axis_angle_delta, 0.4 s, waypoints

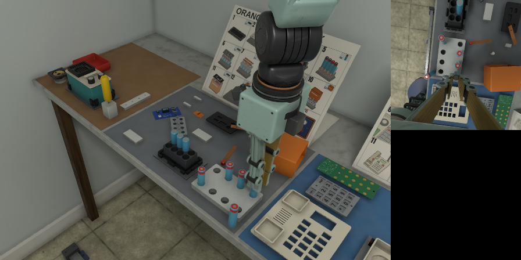R 505 -365 76, 0 0 -100, 0 -100 0, 17. Camera 261 115 643, 52 -57 -64, -73 -69 1

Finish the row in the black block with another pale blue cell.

position: -0.1 -0.6 3.5; rotation: -0.60 -0.31 -0.74 0.2; gripper: 1.0
